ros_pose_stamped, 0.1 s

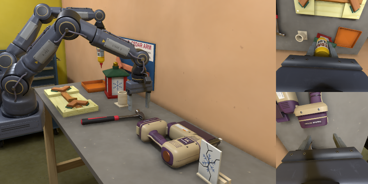R 519 -437 994, 0 0 -100, -100 5 0, 76. L 566 103 1150, 0 0 -100, 0 100 0, 40. Base. Camera -39 -1355 1411, 49 81 -31, 86 -51 1
right_pose: {position: {x: 0.5192, y: -0.4374, z: 0.9942}, orientation: {x: 0.689, y: -0.725, z: 0.001, w: 0.001}}
right_gripper: {position: 0.0761}
left_pose: {position: {x: 0.5661, y: 0.1031, z: 1.1501}, orientation: {x: -0.001, y: -1.000, z: 0.002, w: 0.002}}
left_gripper: {position: 0.0402}
base: {forward: 0.0000, left: 0.0000, turn_left: 0.000}

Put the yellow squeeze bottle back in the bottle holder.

right_pose: {position: {x: 0.5190, y: -0.4394, z: 0.9933}, orientation: {x: 0.688, y: -0.725, z: -0.001, w: 0.000}}
left_pose: {position: {x: 0.5660, y: 0.1008, z: 1.1502}, orientation: {x: -0.001, y: -1.000, z: -0.001, w: 0.000}}
left_gripper: {position: 0.0364}
base: {forward: -0.0004, left: -0.0482, turn_left: 0.001}
